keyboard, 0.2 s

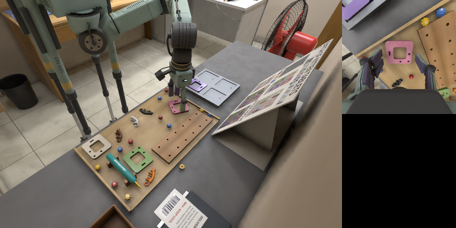R 43 475 527, 0 100 0, 32 0 -95, 80. Base. Camera 520, 2 72 69, 100 -3 0

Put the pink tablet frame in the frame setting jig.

> a1 f7 s1
